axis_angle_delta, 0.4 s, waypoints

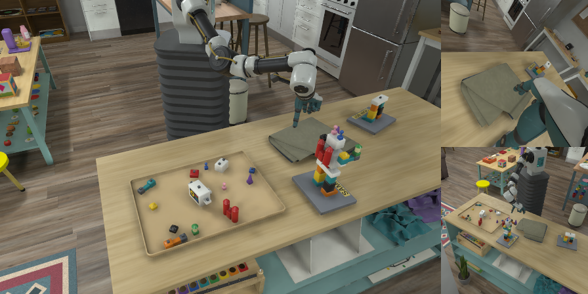R 479 -500 223, 0 0 -100, 43 90 0, 96, tips 15 -11 123, 24 104 125, 6 104 125, -10 40 66, -21 39 60. Base. Camera 324 -1486 833, -12 78 -62, 99 14 -1

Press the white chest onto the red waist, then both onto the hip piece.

position: -0.1 -0.1 0.0; rotation: 0.53 -0.84 -0.11 0.1; thumb: 0.0 0.0 0.0; index: 0.0 0.0 0.0; middle: 0.0 0.1 0.0; ring: 0.0 0.0 0.0; little: 0.0 0.0 -0.1
base: -5.1 -5.4 -7.3
